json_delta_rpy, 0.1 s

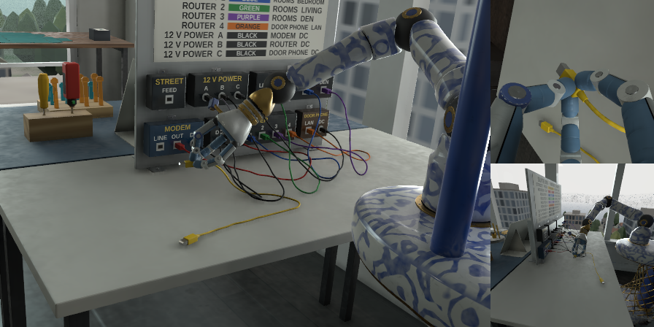R 508 351 910, 10 74 -66, -7 -66 -75, 5, tips 0 -5 144, 12 4 145, -13 4 145. Base. Camera -618 801 1315, 84 -43 -32, -43 -90 7

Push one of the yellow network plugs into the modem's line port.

{"arm": {"position": {"x": 8.6, "y": 0.1, "z": -0.6}, "rotation": {"roll": 0.4, "pitch": 0.1, "yaw": -5.5}}}
